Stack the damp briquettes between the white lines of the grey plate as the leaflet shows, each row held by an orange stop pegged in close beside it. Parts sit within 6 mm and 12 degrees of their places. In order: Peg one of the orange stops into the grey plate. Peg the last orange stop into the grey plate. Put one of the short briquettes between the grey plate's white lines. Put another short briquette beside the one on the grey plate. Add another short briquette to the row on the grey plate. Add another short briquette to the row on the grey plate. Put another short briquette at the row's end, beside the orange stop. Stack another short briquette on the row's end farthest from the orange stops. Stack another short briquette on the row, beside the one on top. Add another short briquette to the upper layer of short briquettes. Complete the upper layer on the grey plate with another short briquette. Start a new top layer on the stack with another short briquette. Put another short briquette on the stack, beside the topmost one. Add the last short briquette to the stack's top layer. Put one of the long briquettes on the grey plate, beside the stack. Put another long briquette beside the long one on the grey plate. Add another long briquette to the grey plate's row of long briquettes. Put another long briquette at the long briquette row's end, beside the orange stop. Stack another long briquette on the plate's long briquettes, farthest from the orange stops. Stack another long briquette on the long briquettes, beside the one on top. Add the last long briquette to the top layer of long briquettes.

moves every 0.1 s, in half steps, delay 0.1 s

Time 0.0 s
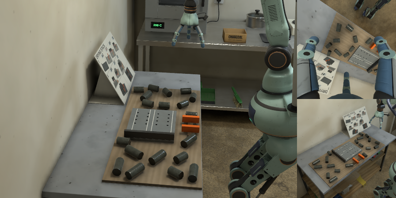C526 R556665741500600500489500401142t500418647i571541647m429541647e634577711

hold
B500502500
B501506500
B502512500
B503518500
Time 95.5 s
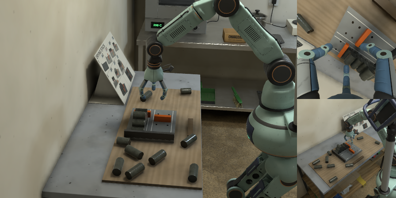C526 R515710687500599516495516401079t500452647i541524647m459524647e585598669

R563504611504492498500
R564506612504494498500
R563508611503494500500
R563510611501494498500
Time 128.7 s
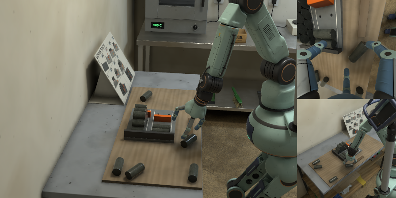C526 R548727636466592520572539442108t500438647i553531647m447531647e598590644

R502538501i496498500m504497500
R500528500t500511500i490494500m511494500
R500518500i490494500m511494500
R500510500t500507500i490494500
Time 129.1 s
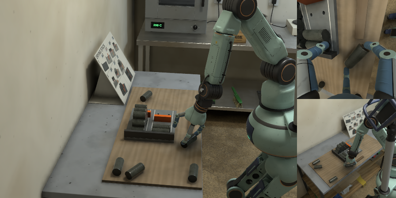C526 R548735636466592520572539442094t500445647i548528647m453527647e592595641

R500506500t500505500i501502500m499502500
R500504500
Rt500504500
Rt500502500i493497500m507497500
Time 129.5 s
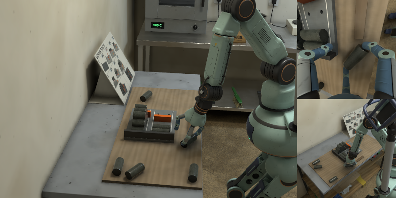C526 R548736636466592520572539442086t500452647i547525647m454525646e591596640

Rt500504499i489495499m510495499
hold
R500500500
hold
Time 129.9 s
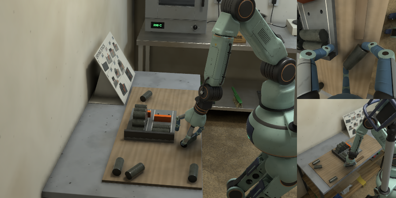C526 R548736636466592520572539442081t500457646i546524646m455523646e591596640

R500492500m509498500
R500474500
R497454503500504500500
R488434514500512500500
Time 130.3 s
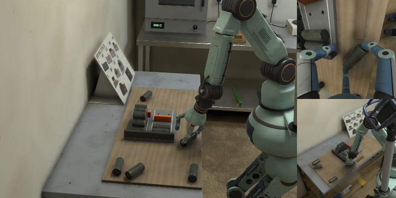C526 R548734636466592520572539442080t500458646i546524646m455523646e592595641

R475428529500528500500
R457438550500548500500
R443454565500566497500
R440472572498572499500
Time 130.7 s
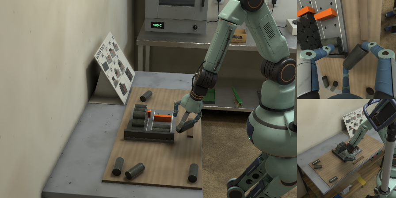C526 R543720642470592526558539429080t500458646i546524646m455523647e600588648

R437488575498574499500
R440504575500572500500
R445516566500564500500
R458528551502548501500
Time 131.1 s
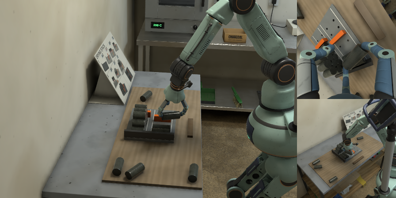C526 R531717658489593536513537408080t500458646i546524646m455523647e591593652

R475530531502530501500
R491518513
hold
R500498500500500500500
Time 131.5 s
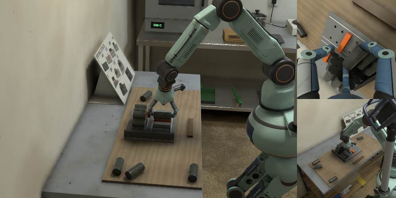C526 R525722666499593538490537408080t500458646i546524646m455523647e583600654

hold
hold
R498520499
R497538497500498500500
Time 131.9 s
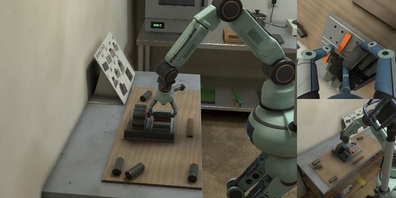C526 R525722666499593538490537408080t500458646i546524646m455523647e583600654

R497546497
R498540496
R501528493
R499516489t500499500
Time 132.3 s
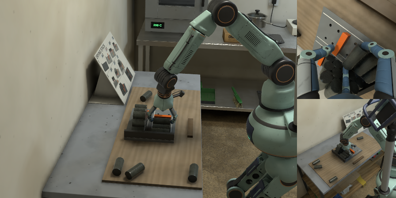C526 R524730666499593538491537408080t500458646i546524646m455523647e578605653

R499508492t500495501i495500500m505500500
Rt500487501i502504500m498505500
Rt500483500i507507500m493508500
R500502500t500487500i507507500m492508500
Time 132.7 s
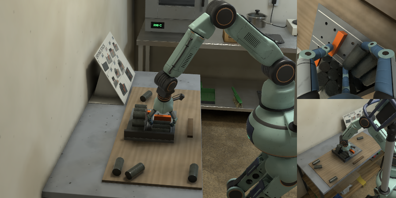C526 R524733664498593538491537408083t500454647i546523646m455522647e577606652

Rm494505500
Rm498502500
hold
hold
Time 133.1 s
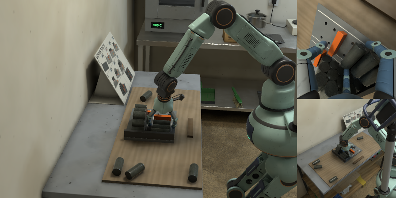C526 R524733664498593538491537408106t500439647i553530646m447531647e577607652

R500486500
R500466500
R508452512498512499500m499500500
R520448531497530500500
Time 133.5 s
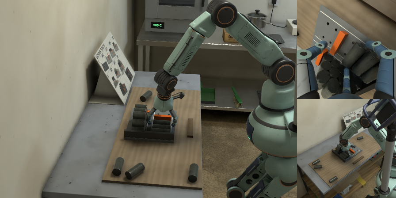C526 R524729664498593538491537408106t500439647i553531646m447531647e579605652

R528456556496550502500
R531470577496566502500
R526484589495574503500
R517492592495576503500
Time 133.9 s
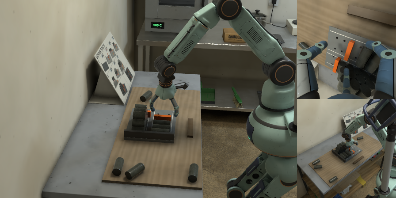C526 R530720675509594533459534415107t500439647i553531646m446531647e583599659

R507496599495578503500
R495498602496578505500
R484500606498578506500
R473504607499576507500
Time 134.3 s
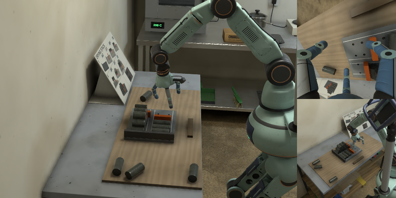C526 R532719695522596520418529450107t500439647i553531646m446531647e581602672

R460508609499574507500
R451510614501574508500
R444516610502570507500
R439520606502568507500
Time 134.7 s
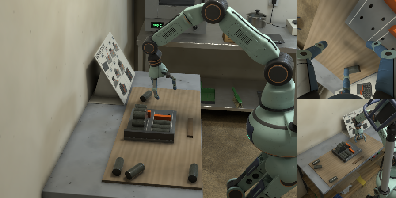C526 R524720718524597505403524502107t500439647i553531646m446531647e576612687

R443526586503554505500
R457532561503538505500
R474526533502522504500
R489512512
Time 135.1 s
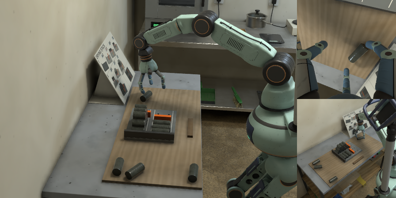C526 R513724736522597497411522539107t500439647i553531646m446531647e569632701

hold
hold
hold
hold
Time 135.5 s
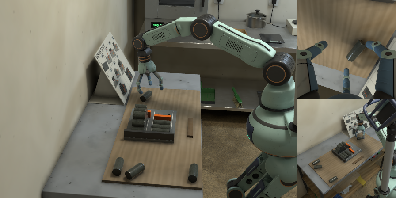C526 R511727739520598496413520545107t500439647i553531646m446531647e569635702

R499516502
R497532503t500501500i498499500m501500500
R500540503t500505500i494496501m506497501
R500536500i495497500m504498500
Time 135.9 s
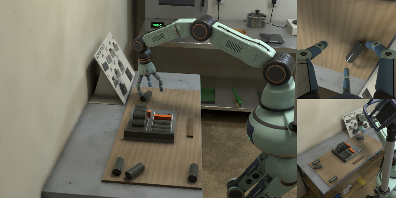C526 R511730739521598496413520545107t500439647i553531646m446531647e568637702

R500528500502500501500t500510500i489494500m509494500
R500520500t500509500i501501500m509495500
R500510500i503502500m510494500
R500506500t500505500m499501500
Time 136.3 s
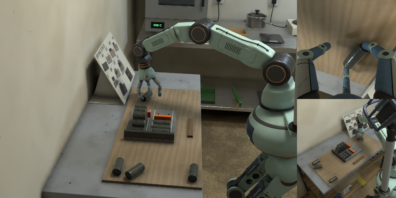C526 R511736739520598496413520545089t500449647i546526647m453526647e567640703

hold
Rt500500499i499500500m501500500
Rt500502499i494497500m508496499
Rt500504499i491495500m511494499
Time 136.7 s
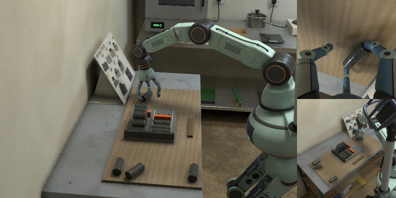C526 R511737739520598496413519545089t500453647i550529647m454526647e567640703

hold
Rt500504500i491496500m509496499
R500500500
R500494500
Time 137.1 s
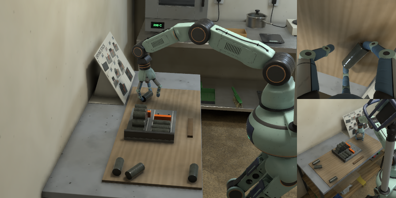C526 R511737739520598496413520545081t500457646i549526647m458522647e567640703

R500474500
R505454494500496500500
R518442476500484500500m508499499
R535438454500470500500
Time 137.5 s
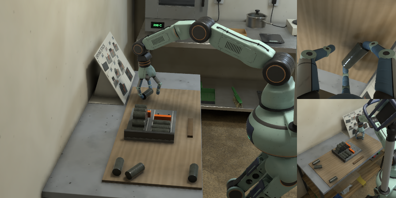C526 R511734739520598497413519545079t500459646i549525647m458521647e568636702

R552446429500452500500
R562458411500438500500
R563470401500428500500
R556478400500424500500
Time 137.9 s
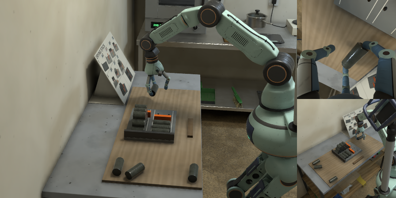C526 R520722727519598502404519519079t500459646i549525647m458521646e576614691

R546484399500424500500
R533488404497424500500
R521492409497424500500
R510496416497426500500
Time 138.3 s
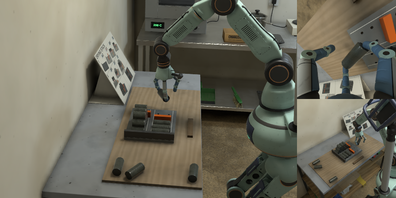C526 R531718704513598514411517457079t500459646i549525647m458521646e585599677

R499500419497426500500
R488504423497424500500
R477510426497426500500
R469518433497430500500
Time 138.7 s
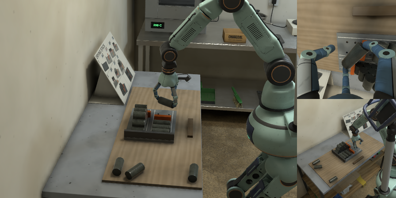C526 R531718686503598517448516416079t500459646i549525647m458521646e589594668

R470526450497444500500
R476526466499462502500
R488514484499482502500
R497504495
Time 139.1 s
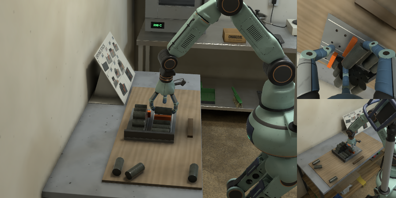C526 R526722675497599516485516402079t500459646i549525647m458521646e586597664

hold
hold
R500502500
R500520497500496500500
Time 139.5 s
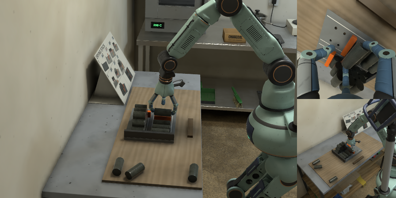C526 R525723674496599516489515402079t500459646i549525647m458521646e585597664

R498538493500492500500
R498544493
R500540497
R500526500
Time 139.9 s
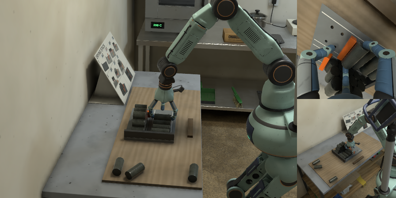C526 R524731673495599516493515401079t500459646i549525647m458521646e582601664

R502516501
Rt500495501i494500500m503501500
R500504500t500486501i500503500m495506500
Rt500482500i504505500m490509500
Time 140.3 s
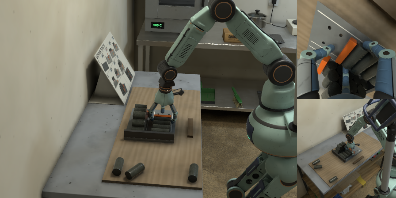C526 R524734673495599515493515401082t500456647i548526647m457522647e579603664

Rt500486500i505505500m490509500
hold
Rm497502500
R500496500
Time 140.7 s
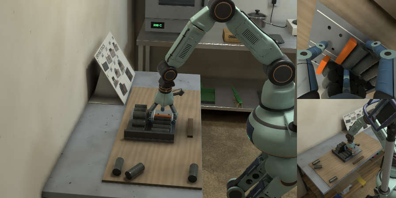C526 R524734673495599515493515401106t500439647i553530647m447531647e579603664

R500476500
R502456494500498500500t500499500
R508448467500486500500
R514452435500472497500
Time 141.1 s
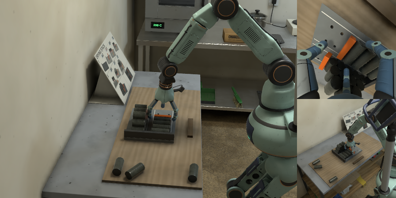C526 R524729673495599515493515401107t500439647i553531647m446531647e582600663

R520464401500458497500
R523478382498450496500
R526488374497446497500
R527494372497446497500
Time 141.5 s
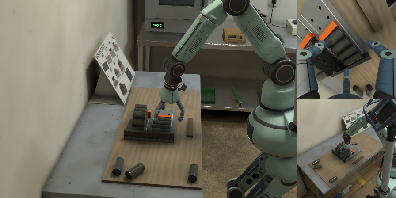C526 R529721650492599513526515405107t500438647i553531647m446531647e589594656

R527496369498444496500
R527498372498444496500
R527502372498446496500
R525504371498446496500
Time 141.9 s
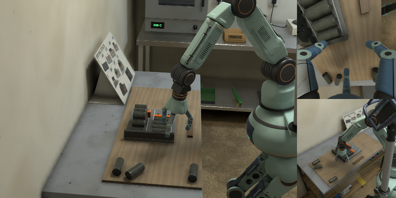C526 R535720622490599509563513423107t500438647i553531647m446531647e592594645

R527508372498446496500
R527510369498444496500
R526514374500446497500
R525520378500448497500
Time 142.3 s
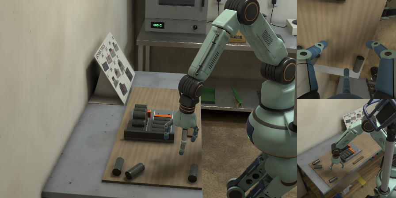C526 R540722594490599505589511455107t500438647i553531647m446531647e593597633

R521528404500458497500
R514530432498470499500
R506520466
R502508489497496500500
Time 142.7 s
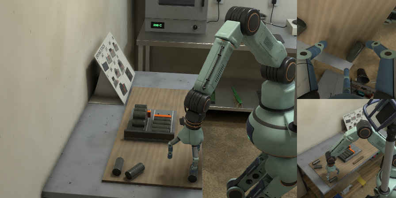C526 R544727577490599503597510480107t500438647i553531647m446531647e592604621

hold
hold
hold
hold
R504516501
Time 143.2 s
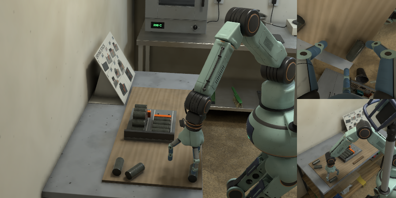C526 R544728575490599502598510482107t500438647i553531647m446531647e592605620

R507532501t500501500i499500500m501500500
R506540500t500505500i494497500m506497500
R502536501i496498500m504498500
R502530501t500511500i490494500m510494500
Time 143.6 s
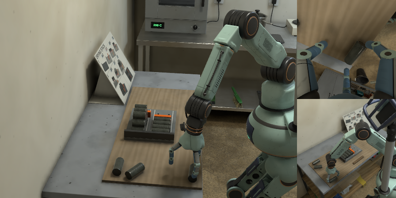C526 R545733575490599502598510482104t500440647i552530647m448530647e590608618

R500518500i490494500m510494500
R500510500t500507500i495497500m510494500
R500506500t500504500i502502500m499501500
Rt500503500
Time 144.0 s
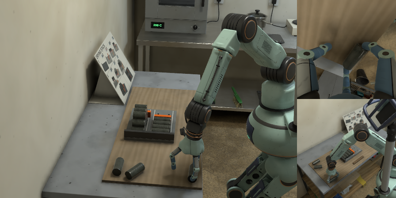C526 R545737575490599502598510482087t500450647i546525647m454525647e589610617

Rt500500499i499501500m501501500
Rt500502500i493497500m507497500
Rt500504499i490495499m510495499
Ri491495500
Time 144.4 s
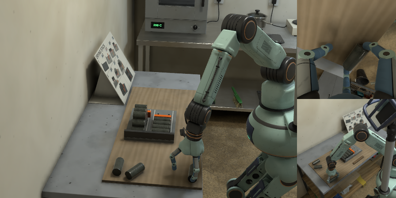C526 R545738575490599502598510482086t500453646i547527647m454526647e589610617

hold
Rt500501500
R500490500m508498500
R500470500
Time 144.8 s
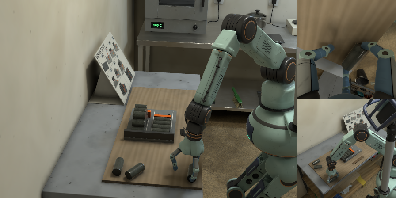C526 R545738575490599502598510482081t500457646i546524647m455523646e589610617

R498448509501504498500
R492432527500514500500
R482428554500530500500
R473436585502548501500
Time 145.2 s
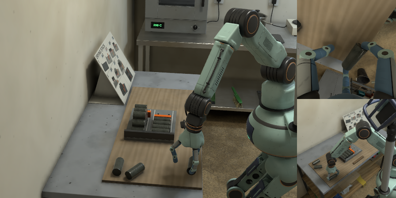C526 R545730577490599502597510479081t500457646i546523647m455523647e592604621

R468452610502560501500
R464464620502566501500
R463474622502568501500
R463482622504568501500
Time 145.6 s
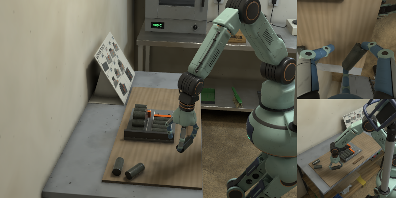C526 R538717599491599506579511440080t500457646i546523647m455523647e594596634

R463486622504568501500
R464490623504568501500
R463496624504570501500
R463500622504568501500
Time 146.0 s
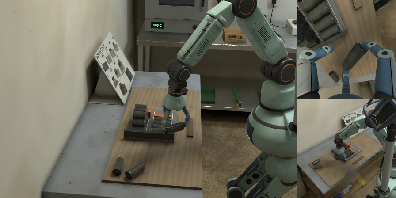C526 R531714626495599512540513409080t500457646i546523647m455523647e592594645

R465504613503562500500
R473510591503550500500
R481512561503534500500
R492506527
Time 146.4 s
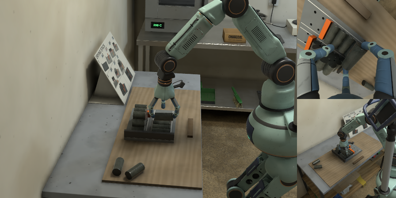C526 R524714648501599514500514401080t500457646i546523647m455523647e587596654

R498502506502504501500
R500500500
hold
hold
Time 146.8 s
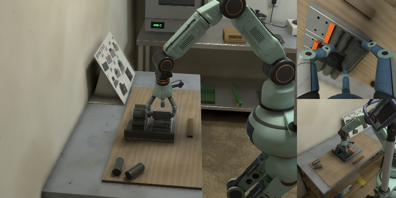C526 R523716653502599515489515402080t500457646i546523647m455523647e586597655

hold
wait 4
R501518498
R501536496
R501544496
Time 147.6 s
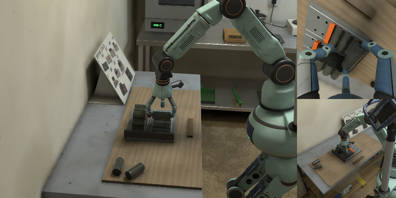C526 R523716653502599515489515402080t500457646i546523647m455523647e585598655

R500540497
R500528497
R500516497
R500508497t500496501i496501500m504501500
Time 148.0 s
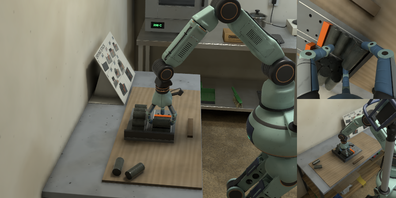C526 R523725652502599515489515402080t500457646i546523647m455523647e581602654

Rt500488501i502504500m497505500
Rt500483500i507507500m493507500
R500502500i507506500m492506500
Rt500493500
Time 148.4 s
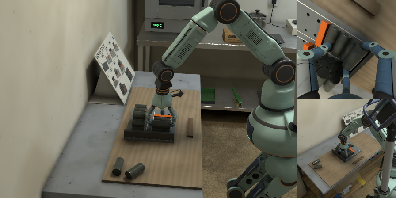C526 R523726652502599515489515402094t500446647i548527647m452527647e581602654

Rm498502500
R500496500
R500478500
R498460496500498500500
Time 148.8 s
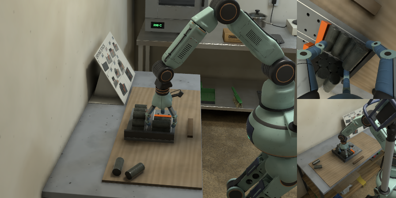C526 R523726652502599515489515402107t500439647i553531647m447531647e581602654

R488456471503488500500
R476466442506478500500
R462480413508466499500
R452490394511458499500
